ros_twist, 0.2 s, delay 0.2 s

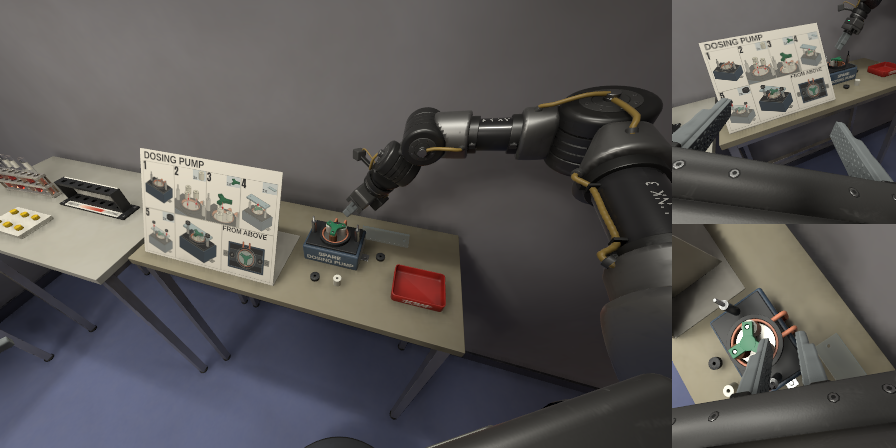R 642 -191 1004, 41 31 -86, 60 -80 0, 27. L 447 467 1083, 63 -76 -15, -76 -56 -34, 110. Head -14 44. Camera 130 -20 1467, 70 -17 -70, -24 -97 0

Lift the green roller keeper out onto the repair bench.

right_twist: {linear: {x: -0.001, y: 0.055, z: -0.033}, angular: {x: -0.02, y: 0.01, z: -0.17}}
right_gripper: {position: 0.027}
left_twist: {linear: {x: 0.000, y: 0.000, z: 0.000}, angular: {x: 0.00, y: 0.00, z: 0.00}}
left_gripper: {position: 0.110}
head: {pan: 0.00, tilt: 0.00}
